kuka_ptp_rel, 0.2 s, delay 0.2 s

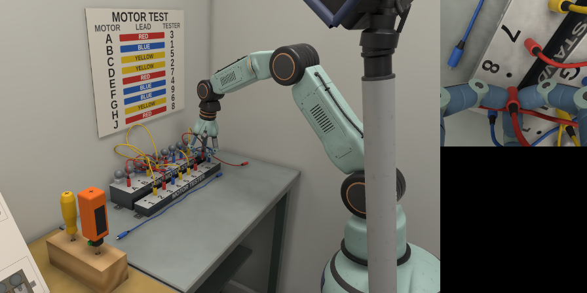R joints 14 26 80 6 55 -16, 563 -129 78, 13 0 -99, 99 0 13, 6, tips 0 -13 133, 10 6 133, -8 3 129. Torso joints 136. Base. Camera -106 853 587, 48 -79 -37, -85 -53 3

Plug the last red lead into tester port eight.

PTP_REL {A1 0.89, A2 1.77, A3 -2.31, A4 2.31, A5 2.81, A6 -2.28}
GRIP(0.0)
